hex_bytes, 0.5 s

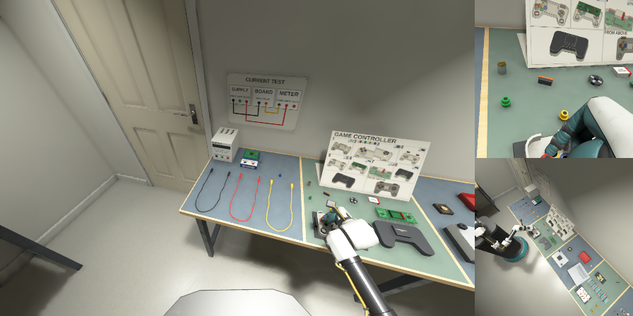R 379 648 350, -27 90 33, 76 -1 65, 1, tips 16 35 125, 16 57 126, 7 45 65, -10 42 58, -22 41 53. Base. Camera 691, 0 65 76, 100 0 0

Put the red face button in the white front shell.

7C78038707DD8057EFFFF800800800800800800800800800800800800800800800800800800
